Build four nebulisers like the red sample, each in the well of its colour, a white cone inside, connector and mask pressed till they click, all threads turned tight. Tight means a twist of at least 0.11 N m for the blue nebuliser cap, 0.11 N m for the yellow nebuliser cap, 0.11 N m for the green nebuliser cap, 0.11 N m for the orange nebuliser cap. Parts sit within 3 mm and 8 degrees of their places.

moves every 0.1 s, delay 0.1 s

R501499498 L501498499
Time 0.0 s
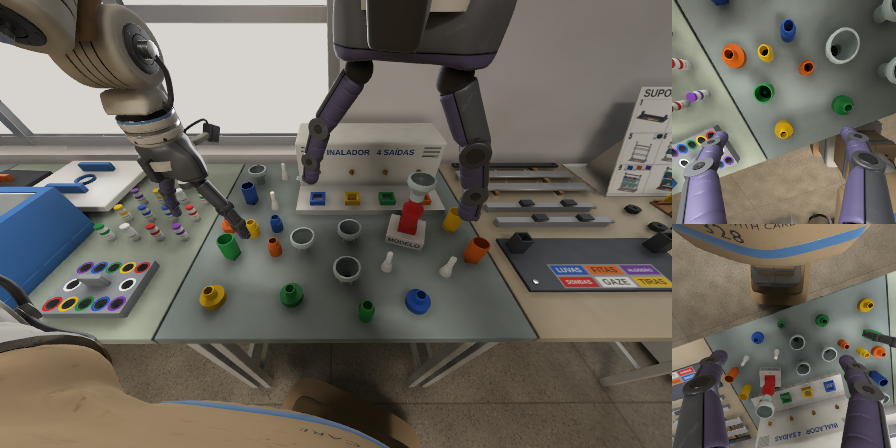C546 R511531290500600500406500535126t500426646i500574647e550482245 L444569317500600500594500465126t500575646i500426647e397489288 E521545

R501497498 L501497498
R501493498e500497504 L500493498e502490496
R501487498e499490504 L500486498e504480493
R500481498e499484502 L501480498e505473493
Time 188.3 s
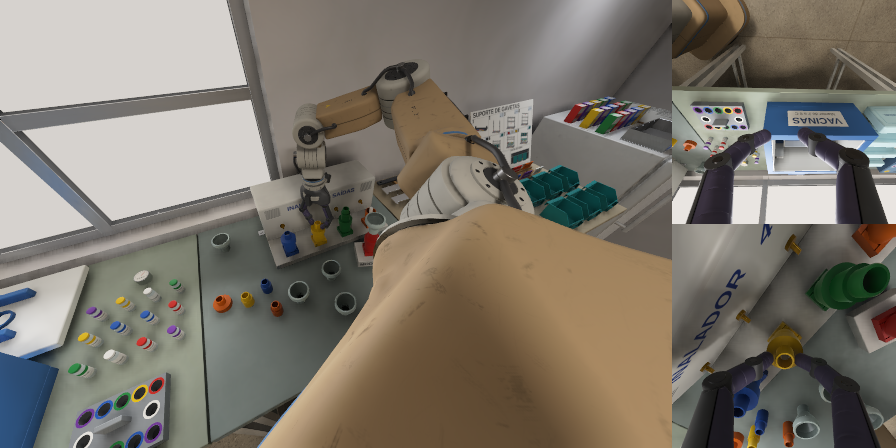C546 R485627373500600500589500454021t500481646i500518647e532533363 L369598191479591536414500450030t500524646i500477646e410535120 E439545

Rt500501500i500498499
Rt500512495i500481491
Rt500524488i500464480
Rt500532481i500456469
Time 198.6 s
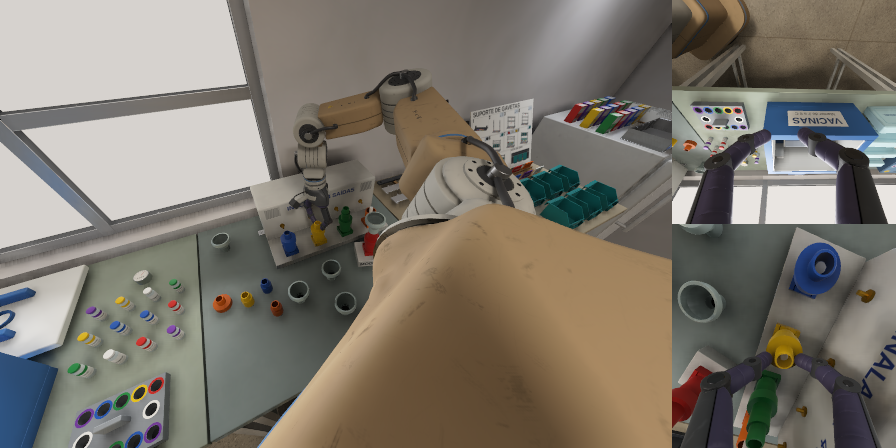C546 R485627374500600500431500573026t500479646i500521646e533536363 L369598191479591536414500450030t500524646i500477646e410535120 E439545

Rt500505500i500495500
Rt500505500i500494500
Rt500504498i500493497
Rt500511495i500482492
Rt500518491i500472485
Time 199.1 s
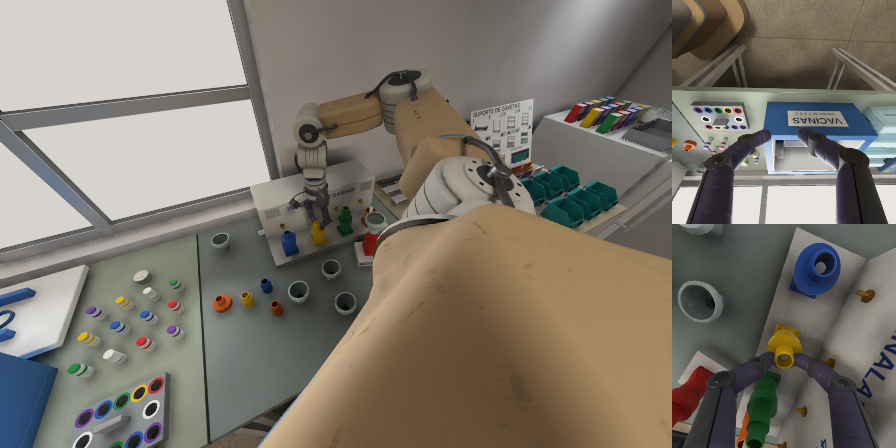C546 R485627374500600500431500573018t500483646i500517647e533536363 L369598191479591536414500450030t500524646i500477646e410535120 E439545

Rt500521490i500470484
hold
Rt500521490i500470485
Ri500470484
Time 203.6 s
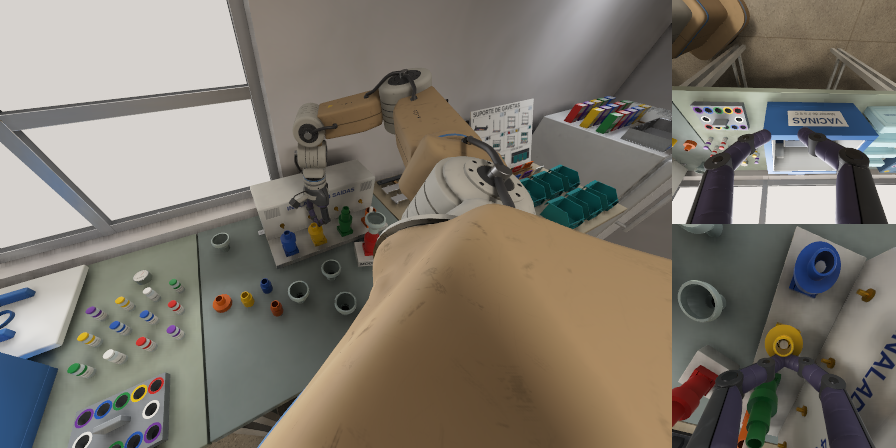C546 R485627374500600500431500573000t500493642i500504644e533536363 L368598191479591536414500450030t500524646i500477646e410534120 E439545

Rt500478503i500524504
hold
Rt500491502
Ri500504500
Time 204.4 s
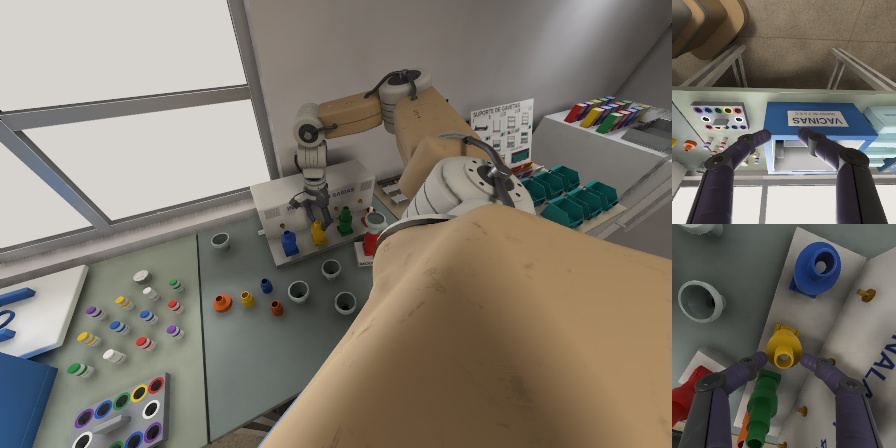C546 R485627374500600500431500573036t500474646i500526647e533536363 L369598191479591536414500450030t500524646i500477646e410535120 E439545

Ri500499500
R501497499t500501500
R500494499t500498500i500501499
R500490499t500499500
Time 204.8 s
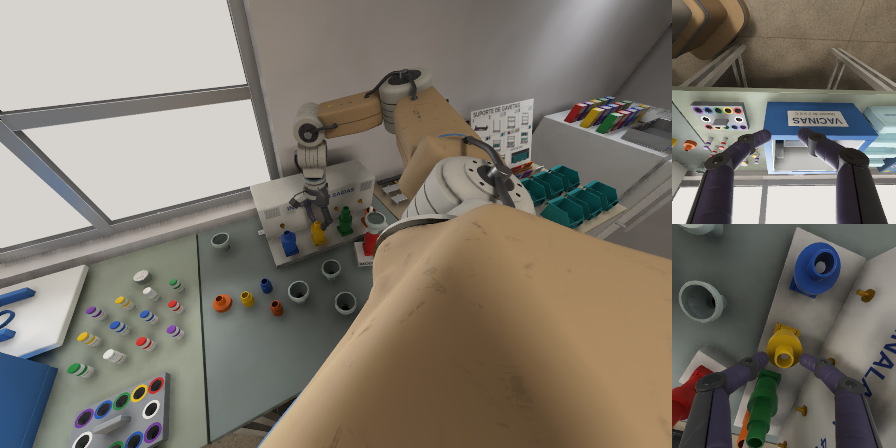C546 R485626374500600500431500573035t500474646i500525647e533535363 L369598191479591536414500450030t500524646i500477646e410534120 E439545

R500485499500499500500i500501500
R501486499
R501490499
R501495499
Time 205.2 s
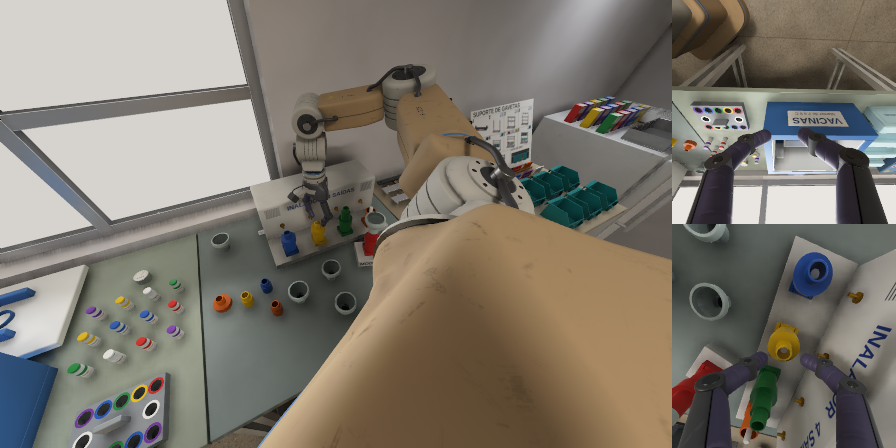C546 R485621374500600500431500572037t500473646i500526647e534534363 L369598191479591536414500450030t500524646i500477646e410535120 E439545

hold
hold
R501502498501501500500
R501506498
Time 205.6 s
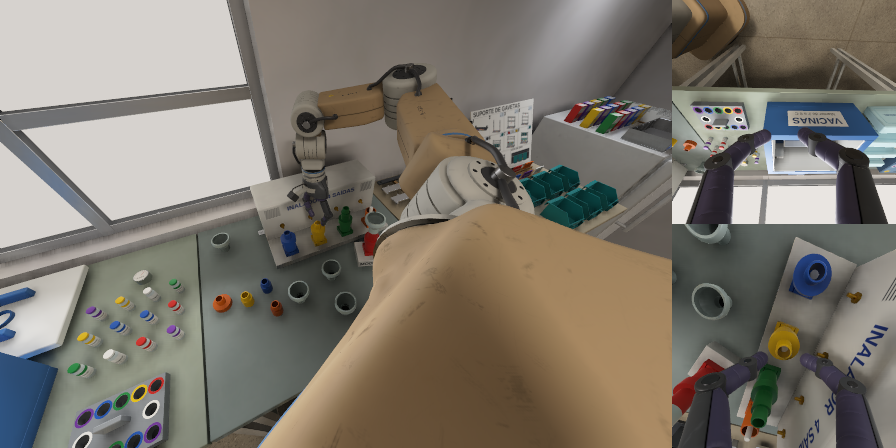C546 R485621373500600500431500572037t500473646i500526647e534534363 L369598191479591536414500450030t500524646i500477646e410535120 E439545

R501509499
R501510500t500504501i500496500
R501509499t500505499i500491498
R501506499t500503500i500496500
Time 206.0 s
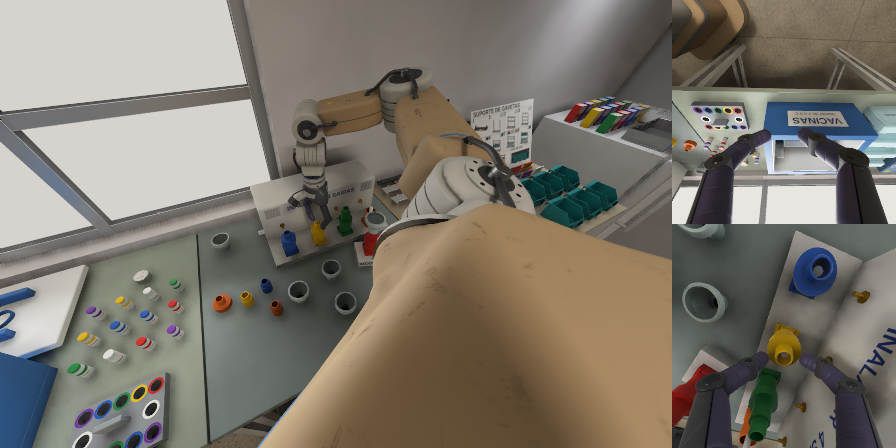C546 R485626373500600501431500573031t500476646i500523647e533536363 L369598191479591536414500450030t500524646i500477646e410534120 E439545

R501502499t500508498i500488497
R501500499t500500501i500502501
hold
Rt500501500i500497500
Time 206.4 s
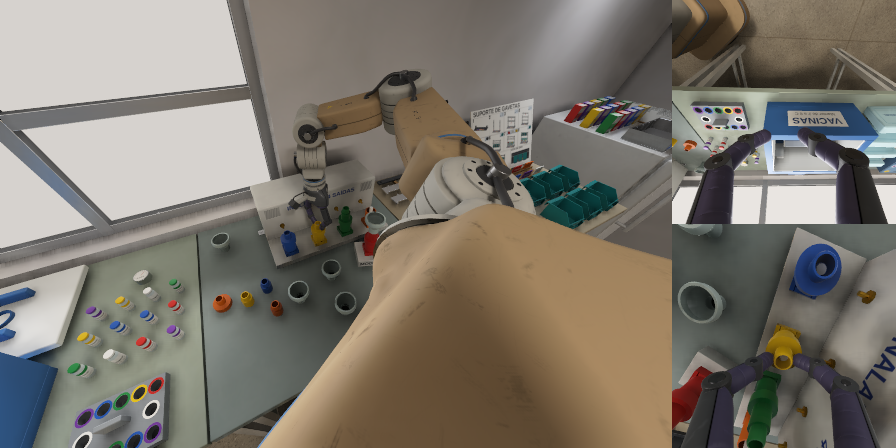C546 R485627373500600501431500573025t500479646i500520646e533536363 L369598191479591536414500450030t500524646i500477646e410535120 E439545

Rt500512496i500481493
Rt500521491i500469485
Rt500501500i500499500
Rt500509497i500487496
Rt500518493i500476489
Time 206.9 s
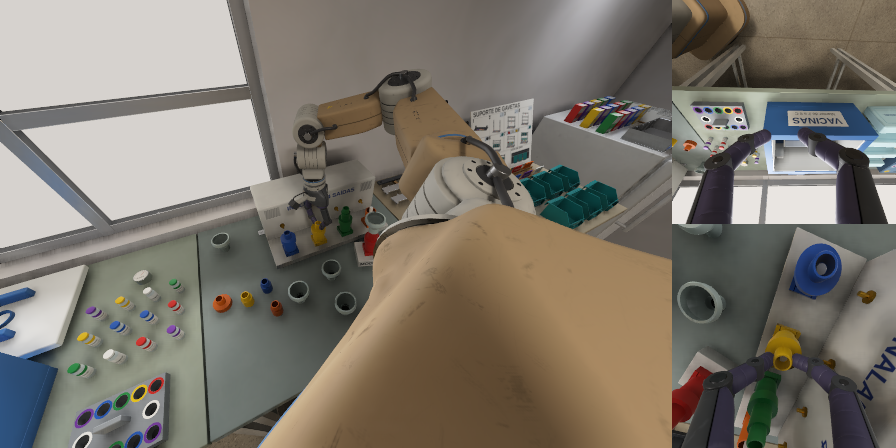C546 R485627373500600501431500573017t500482645i500515646e533536363 L369598191479591536414500450030t500524646i500477646e410535120 E439545

Rt500522490i500469484
Rt500522490i500469483
Ri500468483
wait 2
R501499499500508500500t500529484i500460474
R501499499500517500500t500530483i500458472
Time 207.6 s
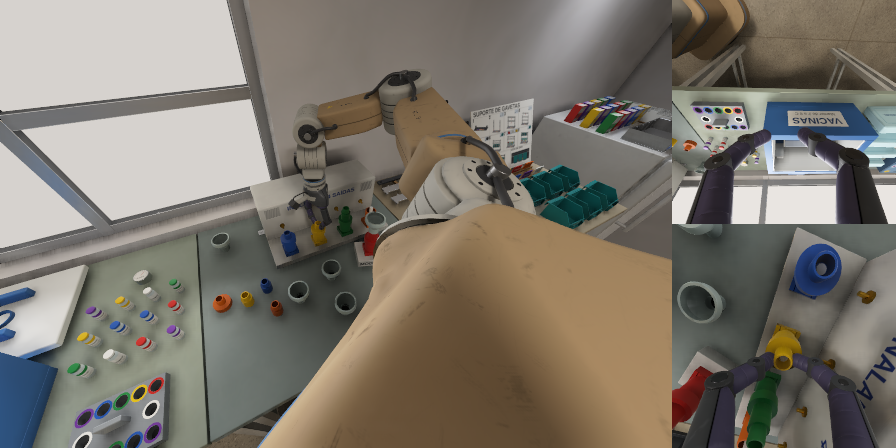C546 R485627373500600501432500574016t500483645i500515645e533536363 L369598191479591536414500450030t500524646i500477646e410534120 E439545

R501498500500522500500t500531483i500457471
R500498500500523500500t500530483
R500498499500515500500
R501499499500506500500
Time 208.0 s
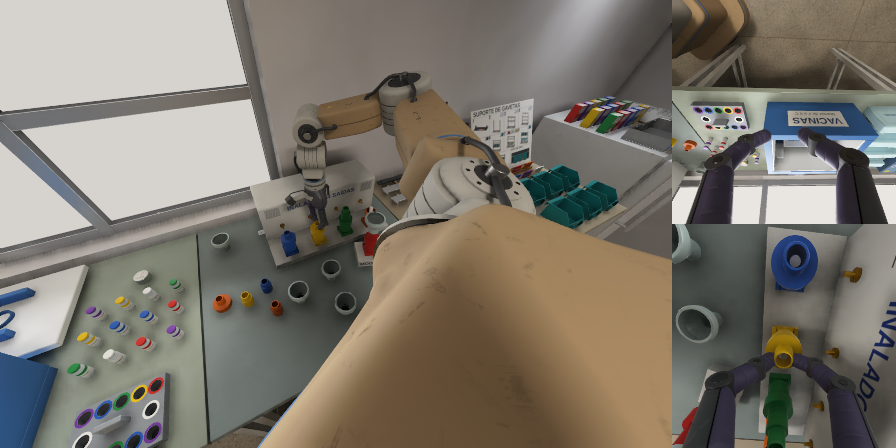C546 R485627373500600500457500590014t500484645i500515645e533537363 L369598191479591536414500450030t500524646i500477646e410534120 E439545

hold
R501498499
Rt500523489i500466481
Rt500508497i500487495
Rt500499500i500501500
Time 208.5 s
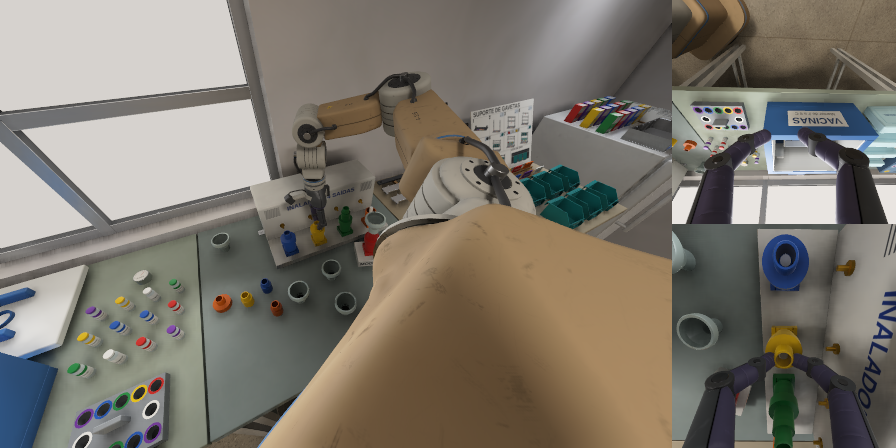C546 R485627373500600500459500591015t500484645i500515646e533537363 L369598191479591536414500450030t500524646i500477646e410534120 E439545

Rt500497500i500503500
Rt500496500i500504500
Rt500493500i500507500
Rt500494501
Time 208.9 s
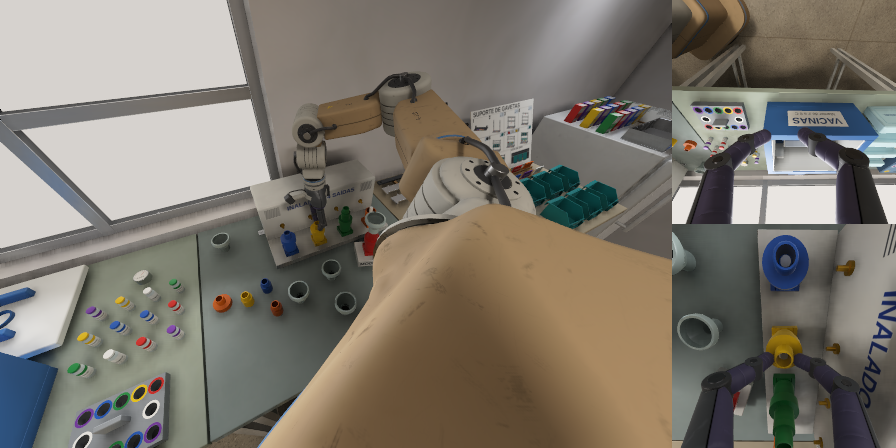C546 R485627373500600500459500591025t500478645i500520646e533537363 L369598191479591536414500450030t500524646i500477646e410535120 E439545

Rt500497501
R501499499500499500500
R501499499500492501500
R501499499500483501500
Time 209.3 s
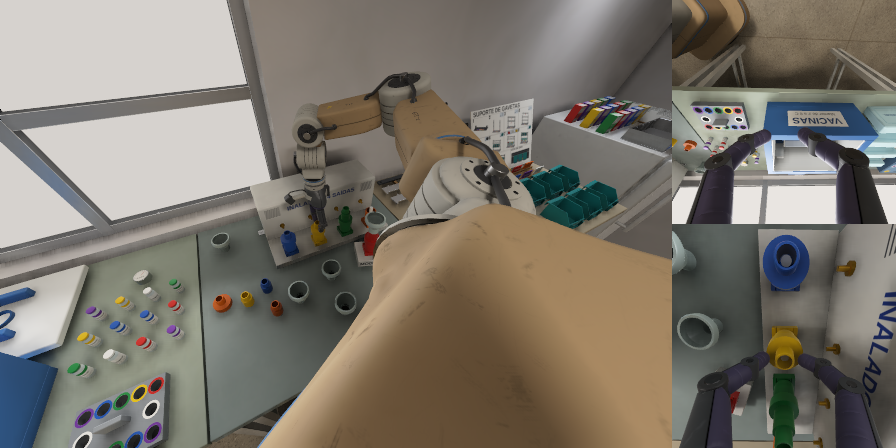C546 R485627373500600500455500589032t500475646i500524646e534537363 L369598191479591536414500450030t500524646i500477646e410535120 E439545

R500498499500470500500i500500501e496495500
R500498499500458500500
R500498500500452500500
R501499499500455500500
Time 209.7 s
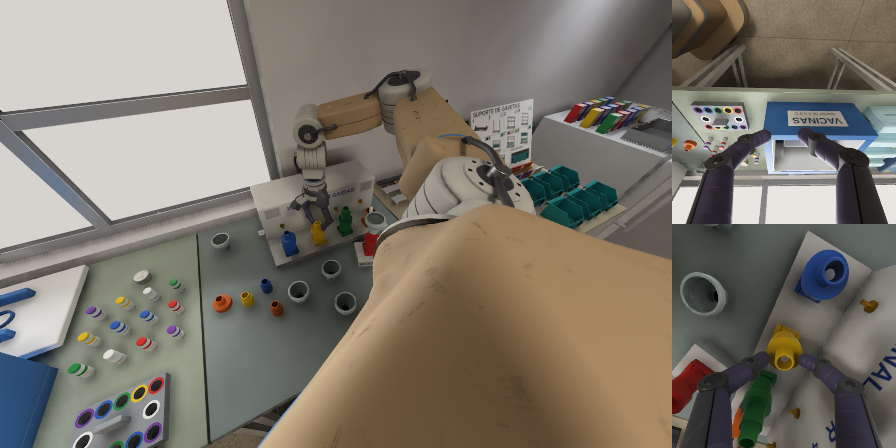C546 R485627373500600500414500552033t500475646i500524647e533536363 L369598191479591536414500450030t500524646i500477646e410535120 E439545

R501499499500471500500
R501499499500490500500
hold
Rt500505500i500494500
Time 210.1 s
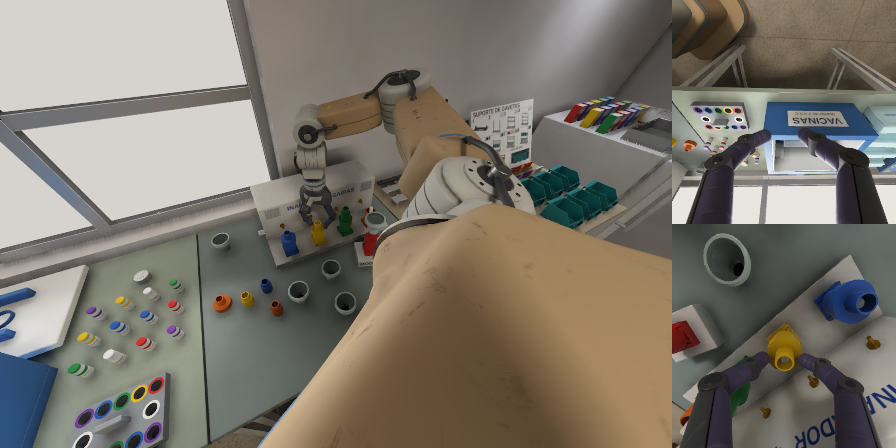C546 R485627373500600500404500528032t500475646i500524647e533536363 L369598191479591536414500450030t500524646i500477646e410535120 E439545

hold
Rt500505500i500494500
Rt500505500i500494500
Rt500505500i500494500
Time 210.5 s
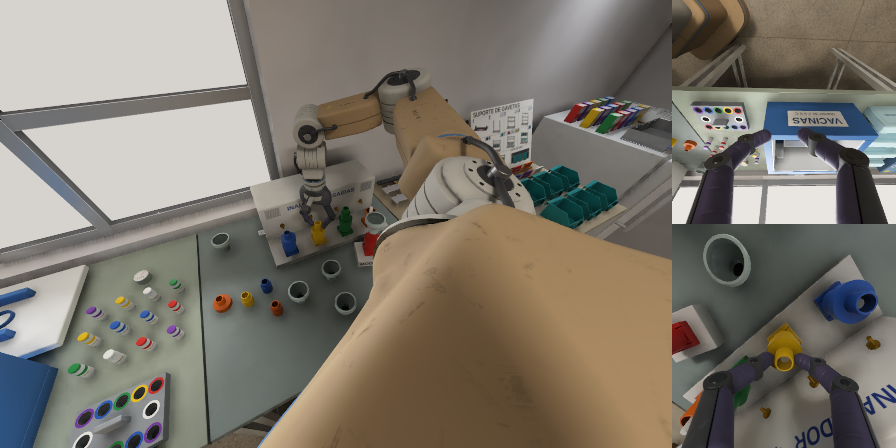C546 R485627373500600500404500528020t500482646i500518647e533536363 L369598191479591536414500450030t500524646i500477646e410535120 E439545

Rt500501500i500498499
Rt500512495i500480491
Rt500524488i500464479
R501499500500501500500t500532481i500455469
R501499500500508500500
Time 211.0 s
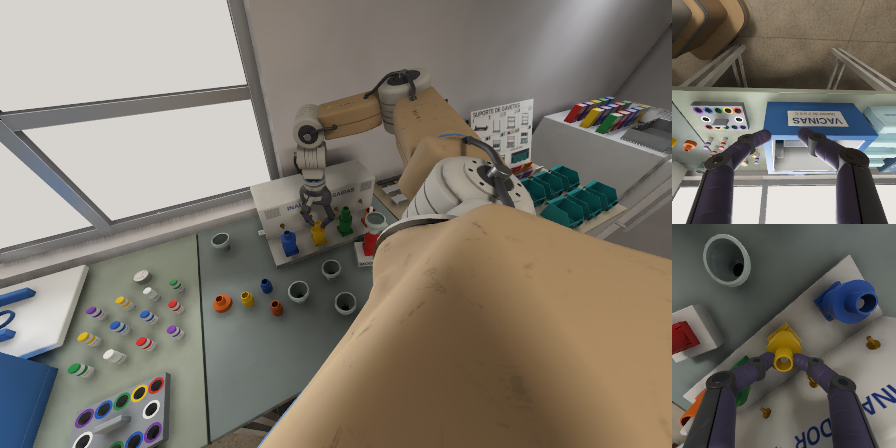C546 R485627373500600500404500528015t500483646i500515646e533536363 L369598191479591536414500450030t500524646i500477646e410535120 E439545

R501500499500516500500t500531482
R501500499500524500500e497498500
R502500499500528500500
R502500500500526500500t500528484i500459473
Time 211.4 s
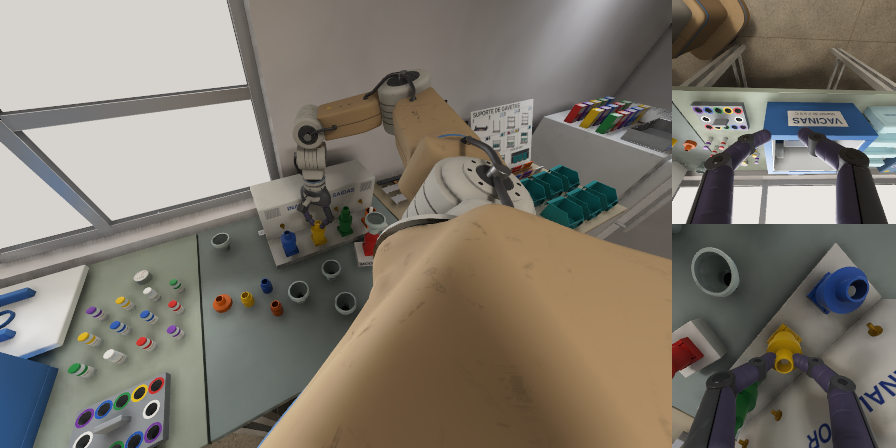C546 R485628373500600500415500553014t500485645i500515646e533536363 L369598191479591536414500450030t500524646i500477646e410535120 E439545

R502499500500521500500t500528484i500458472
R503500500500512500500t500521488i500468477
R502499500
Rt500494505i500505505
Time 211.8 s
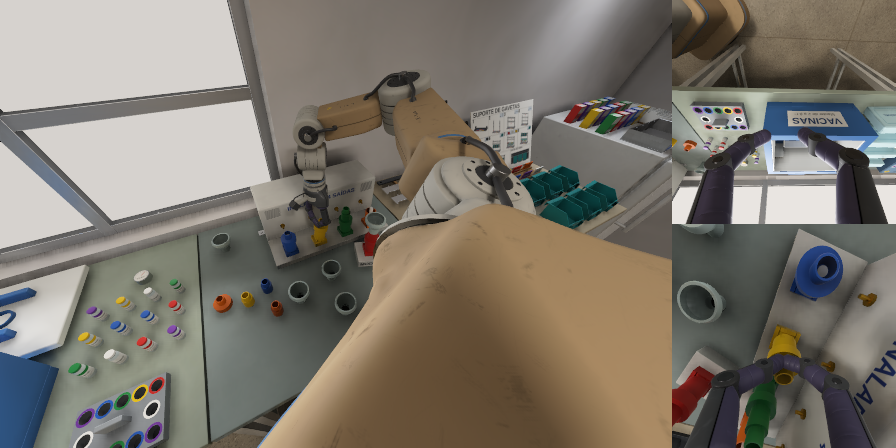C546 R485628373500600500431500572000t500494641i500504641e533536363 L369598191479591536414500450030t500524646i500477646e410535120 E439545

Rt500495505i500504505
R502500500500498499500t500496504i500503504
R502500500500492499500t500493502i500500502
R502500500500483500500t500493502i500498502
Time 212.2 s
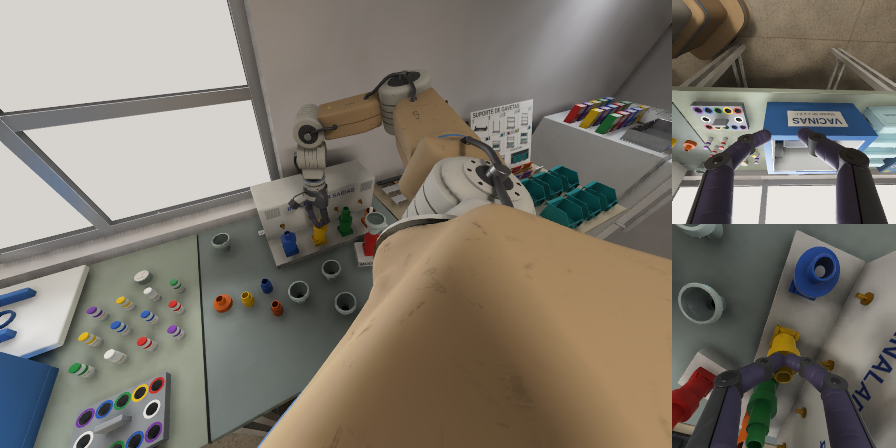C546 R485627373500600500429500571000t500492645i500506645e533536364 L368598191479591536414500450030t500524646i500477646e410535120 E439545

R502500500500467500500t500502500i500497499
R503500499500457500500t500517493i500480489
R503500499500469500500t500528485i500468476
R501500500501490500500i500469478
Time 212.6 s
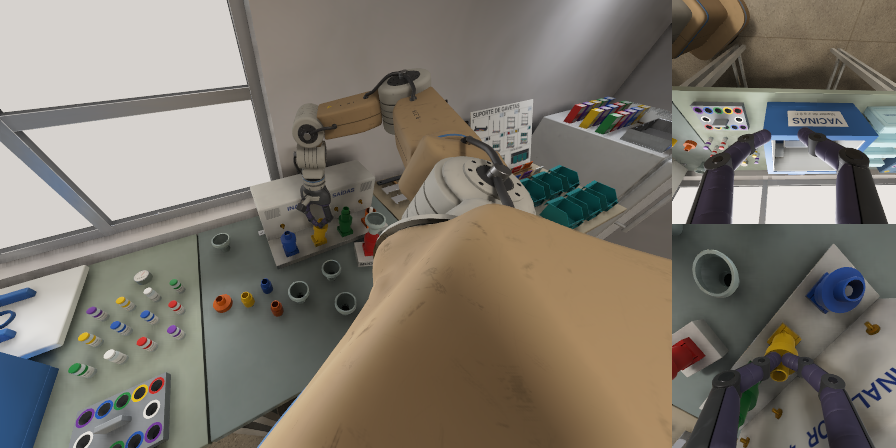C546 R485627373500600500405500531000t500493644i500502644e533536364 L369598191479591536414500450030t500524646i500477646e410535120 E439545

R500501501500505500500
R501502501500515500500t500523486i500469478
R501502500500523500500t500524486i500468477
R501502500500528500500t500525485i500467476e496500499
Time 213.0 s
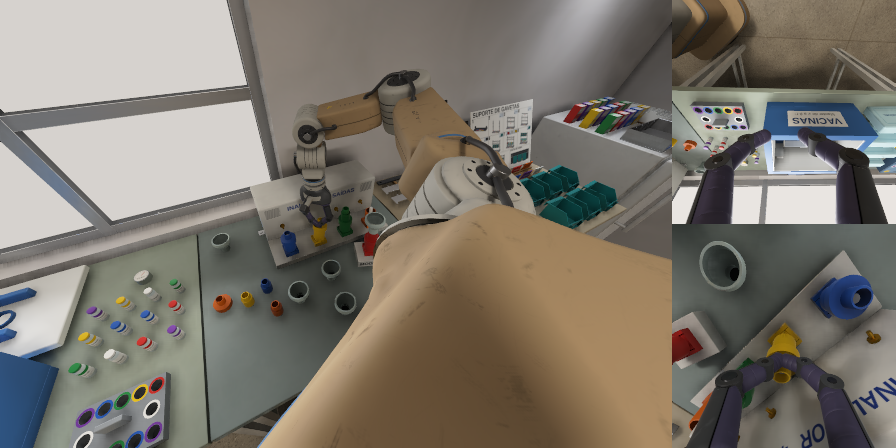C546 R485627373500600500409500542000t500493644i500502644e533537364 L368598191479591536414500450030t500524646i500477646e410535121 E439545

R501502501500527500500t500526484i500466474
R502502501501521500500i500465473
R502502501501511500500t500527483i500464472
R502502501500504500500t500527482i500464471
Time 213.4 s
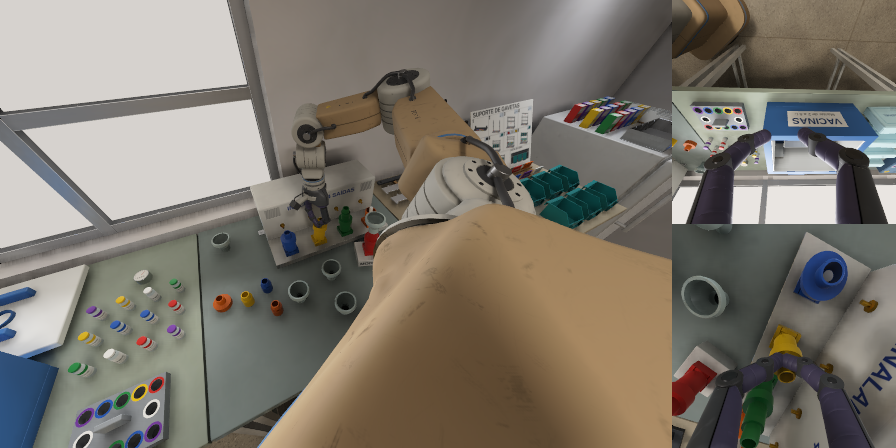C546 R485627373500600500429500570000t500493644i500503644e533536364 L368598191479591536414500450030t500524646i500477646e410535121 E439545

Rt500528482i500463470
Rt500528481
R501499500
hold
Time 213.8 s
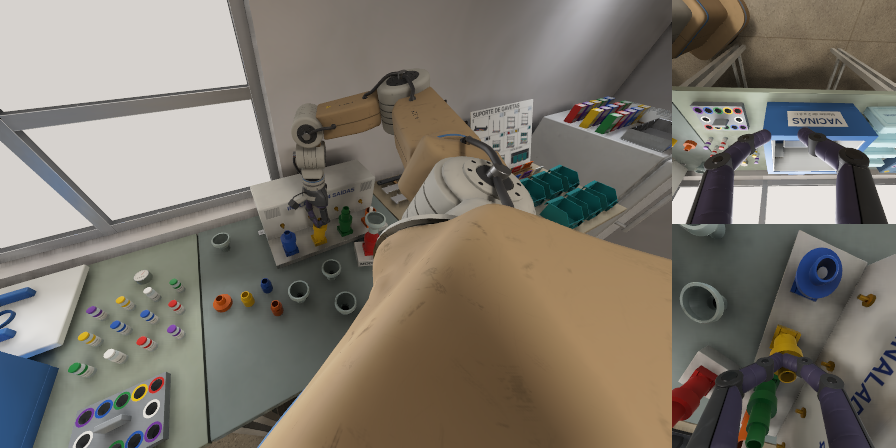C546 R485627373500600500430500571000t500493644i500503644e533536364 L368598191479591536414500450030t500524646i500477646e410535120 E439545

hold
hold
R501499499
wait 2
Rt500527481i500464470
Rt500526481i500465470
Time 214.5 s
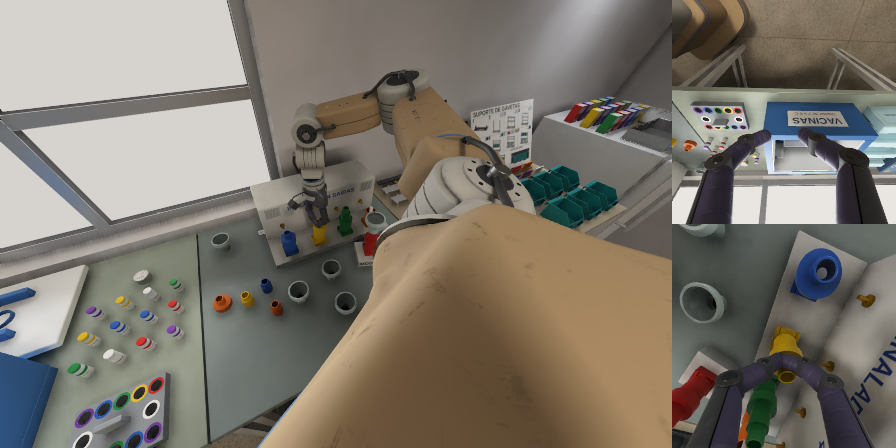C546 R485627373500600500430500571000t500493643i500503643e533536363 L369598191479591536414500450030t500524646i500477646e410535120 E439545

Rt500521485i500471476
Rt500504495i500492492
Rt500485501i500517502
Rt500479503i500525505
R501498500
Rt500491501i500516503
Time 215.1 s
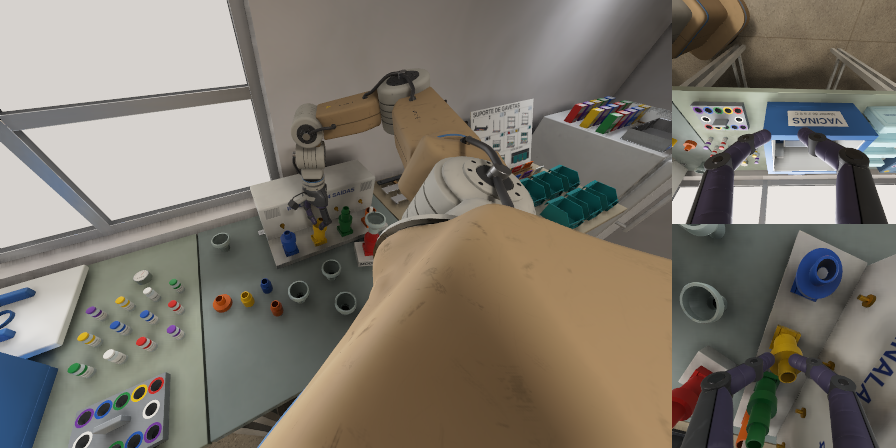C546 R485627373500600500430500571031t500474646i500522647e533536363 L369598191479591536414500450030t500524646i500477646e410534120 E439545

Rt500499500i500506500
Ri500500499
hold
Rt500501500i500498500
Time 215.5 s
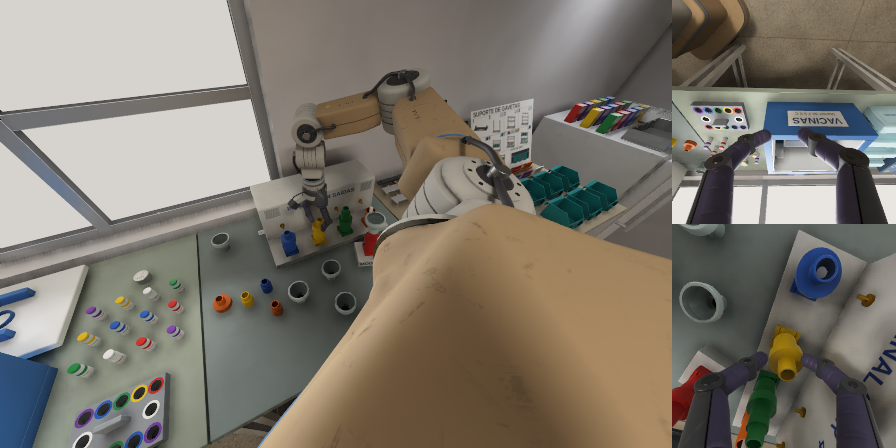C546 R485626373500600500430500571037t500473646i500527647e533536363 L369598191479591536414500450030t500524646i500477646e410535120 E439545

Rt500502500i500498500
hold
hold
Ri500499500
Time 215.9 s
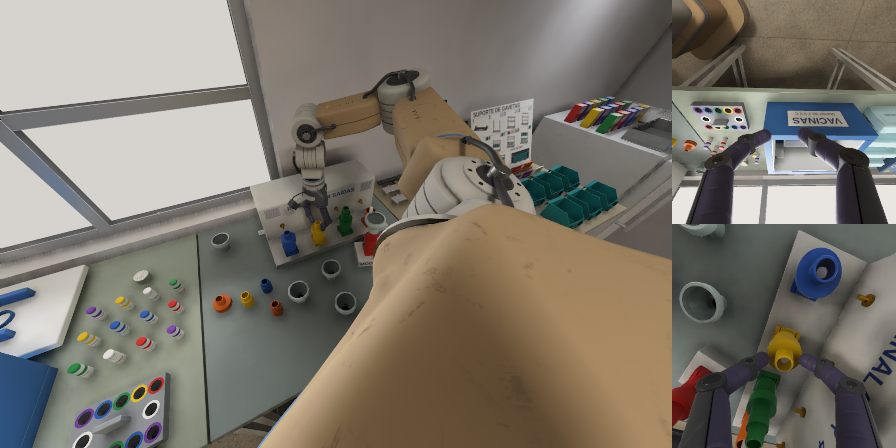C546 R485626373500600500430500571034t500475645i500525647e533536363 L369598191479591536414500450030t500524646i500477646e410535120 E439545

Rt500501501i500499500
Ri500499500
R502497500i500499500
R502495500t500499500i500501500
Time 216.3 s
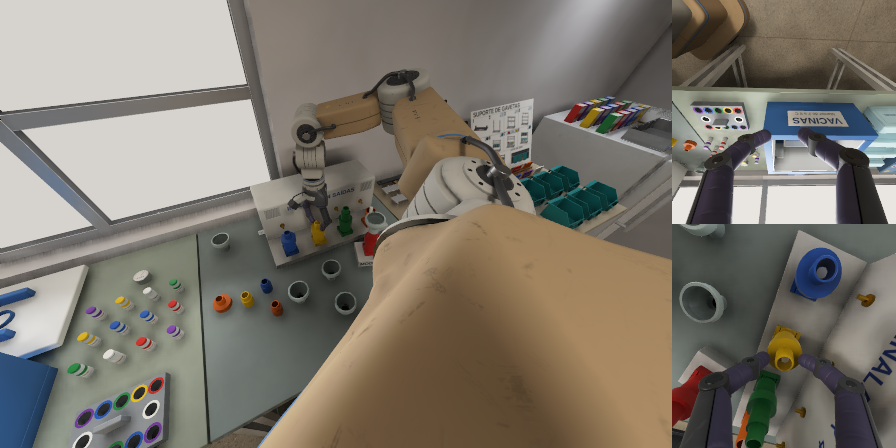C546 R485626373500600500430500571032t500476646i500524647e533536363 L369598191479591536414500450030t500524646i500477646e410535120 E439545

R502491500t500497500i500502500
R502486501500500501500
R502486501i500502500
R502491500
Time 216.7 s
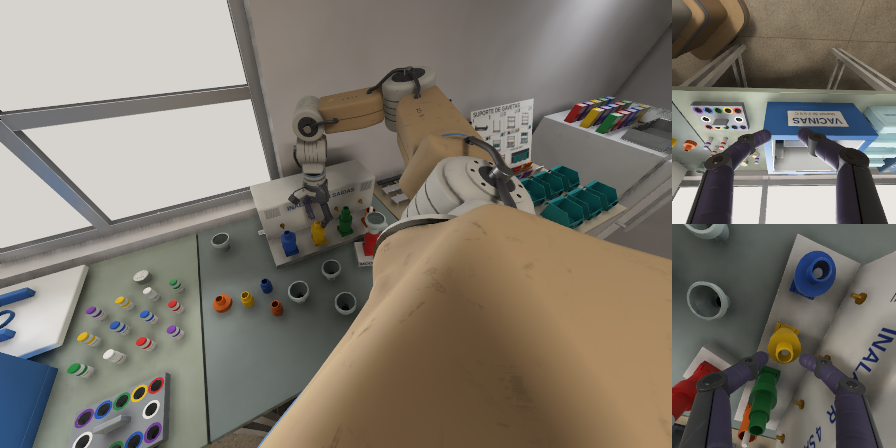C546 R485622374499600500430500571036t500473646i500526647e535535363 L369598191479591536414500450030t500524646i500477646e410534120 E439545

R502495500
hold
hold
R500499499
R500502499
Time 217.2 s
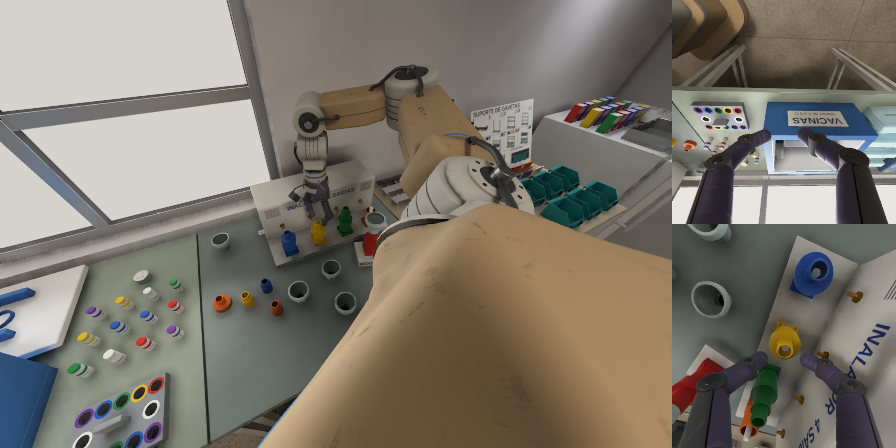C546 R486621374500600500430500571037t500473646i500527647e535534363 L369598191479591536414500450030t500524646i500477646e410535120 E439545

R499505499
R500508499
R500510499t500504500i500496500
R501509499t500507498i500491498
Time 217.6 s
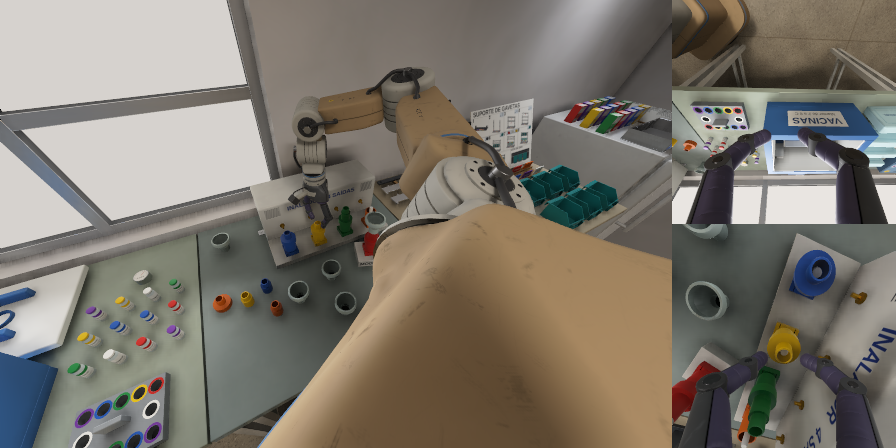C546 R485625374500600500430500571036t500474646i500526647e534536363 L369598191479591536414500450030t500524646i500477646e410535120 E439545

R501506499t500504500i500496500
Rt500508498i500489497
Rt500499501i500501501
Rt500504501i500497501
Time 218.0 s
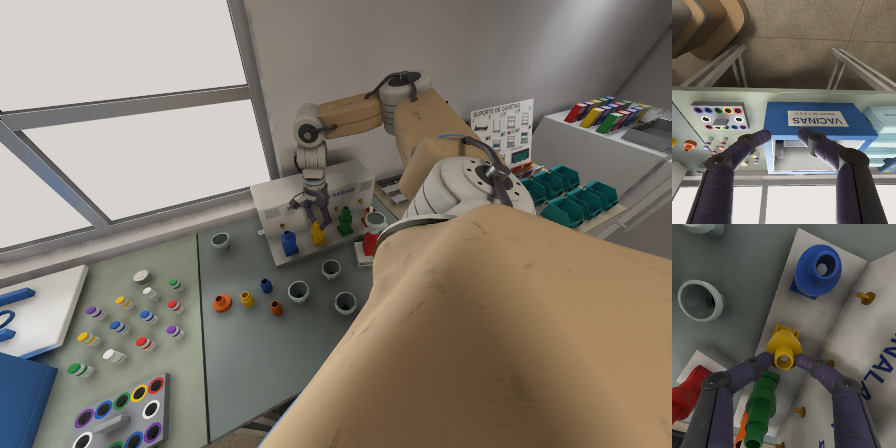C546 R485627373500600500430500571021t500481645i500518645e533536363 L369598191479591536414500450030t500524646i500477646e410535120 E439545

Rt500502500i500497500
Rt500513495i500482493
Rt500521490i500470485
Rt500523489i500468483
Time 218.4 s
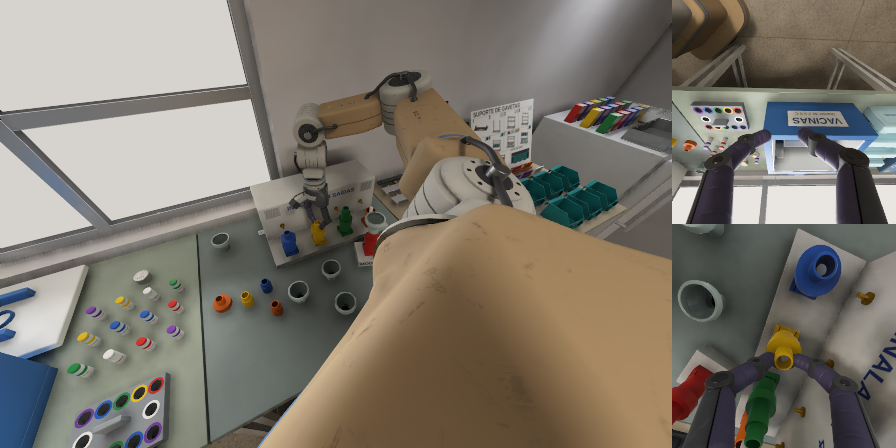C546 R485627374500600500430500571016t500483645i500516645e533536363 L369598191479591536414500450030t500524646i500477646e410535120 E439545

Ri500469484
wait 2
R501499500500508500500t500528484i500460475
R501499500500517500500t500530483i500459473
R501499499500524500500i500458472
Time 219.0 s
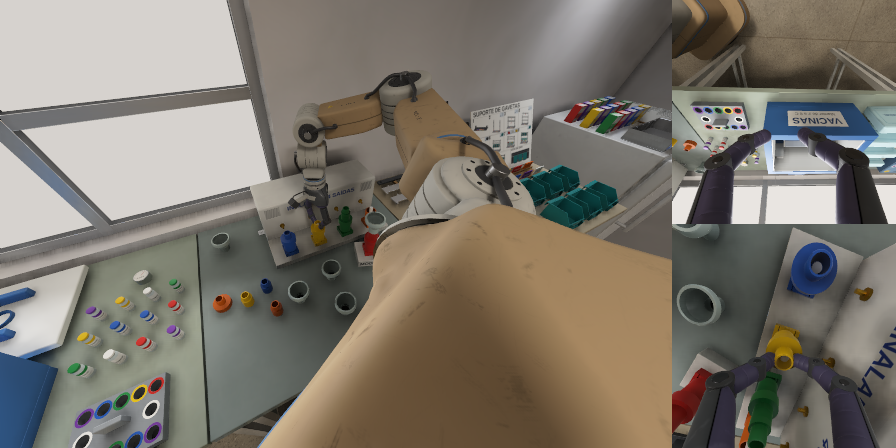C546 R485627374500600500439500579015t500484645i500516645e533537363 L369598191479591536414500450030t500524646i500477646e410535120 E439545

R501499499500527500500
R501499499500518500500t500527485i500460475
R501498499500508500500
Rt500529483i500458472
